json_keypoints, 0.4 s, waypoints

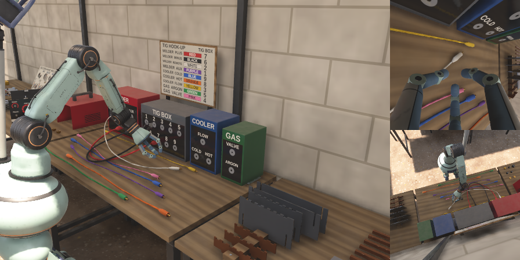R 517 -106 88, 39 -56 -73, -48 -80 36, 29, tips 0 -23 147, 20 11 147, -20 12 147. Base. Camera -529 -1393 782, 68 66 -33, 70 -71 1
{"arm": {"points": [470.1, -38.1, 175.8, 528.7, -85.8, 79.4, 504.8, -125.3, 97.1], "thumb": [0.0, -22.6, 146.6], "index": [19.8, 11.2, 146.8], "middle": [-19.8, 11.5, 146.5]}, "base": [0.0, 0.0, 0.000]}

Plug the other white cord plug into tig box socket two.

{"arm": {"points": [477.1, -59.1, 159.0, 533.9, -107.2, 61.6, 508.9, -146.5, 79.2], "thumb": [0.0, -22.7, 147.0], "index": [19.9, 11.9, 146.3], "middle": [-20.0, 11.8, 146.6]}, "base": [0.1, 0.0, 0.000]}
